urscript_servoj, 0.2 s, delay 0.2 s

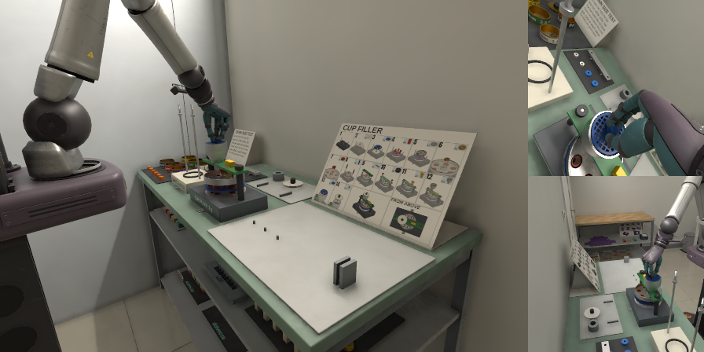R joints 21 24 41 112 -40 18 30, 527 135 234, -3 0 -100, 95 31 -3, 8, tips 15 32 124, 24 54 125, 6 56 125, -10 43 56, -22 41 51. Torso joints 687. Base. Camera -37 -737 382, 64 71 -28, 73 -68 -5
servoj([0.3641, 0.4102, 0.7070, 1.9524, -0.7064, 0.3065, 0.5172])
rq_move(233)
set_thumb([0.015, 0.032, 0.124])
set_index([0.024, 0.054, 0.125])
set_middle([0.006, 0.056, 0.125])
set_ring([-0.010, 0.043, 0.056])
set_little([-0.022, 0.041, 0.051])
set_torso([0.687])
set_base([0.000, 0.000, 0.0000])

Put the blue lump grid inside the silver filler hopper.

servoj([0.2729, 0.4331, 0.5991, 1.9729, -0.7754, 0.2418, 0.5932])
rq_move(255)
set_thumb([0.015, 0.040, 0.122])
set_index([0.023, 0.050, 0.124])
set_middle([0.006, 0.051, 0.123])
set_little([-0.021, 0.041, 0.051])
set_base([0.000, 0.000, 0.0001])
